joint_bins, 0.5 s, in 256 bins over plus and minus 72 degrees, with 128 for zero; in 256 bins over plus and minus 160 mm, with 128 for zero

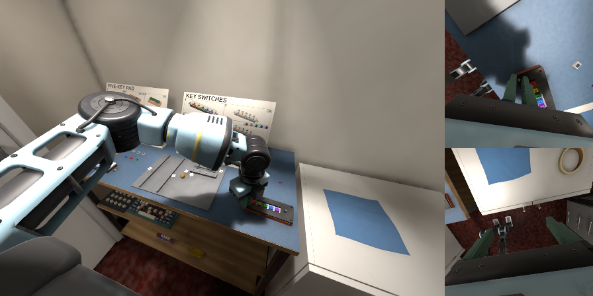R joints -4 114 41 115 -68 89 -141, 415 -378 200, 0 0 -100, 0 -100 0, 110. L joints 127 17 -110 95 99 -72 126, 489 43 34, 0 0 -100, 77 -64 0, 12. Torso joints 410. Base. Camera 194 27 471, 76 25 -60, 32 -95 0

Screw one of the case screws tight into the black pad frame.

128 128 128 128 128 128 128 255 131 127 124 128 131 131 193 27 128 128 128 128
